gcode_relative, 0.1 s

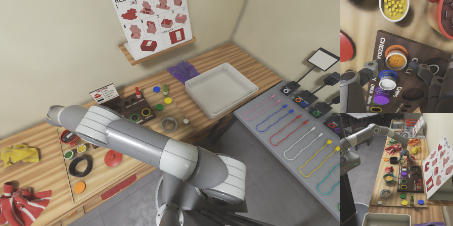R 327 655 89, 9 -8 -99, 66 75 0, 58, tips 0 -42 176, 30 120 162, 0 39 178, -30 124 157. Base. Camera 7 160 922, 51 2 -86, 4 -100 0

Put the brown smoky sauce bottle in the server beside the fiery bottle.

G91 G1 X-1.3 Y-6.3 Z9.5 A0.0 B0.0 C0.0 S50.7
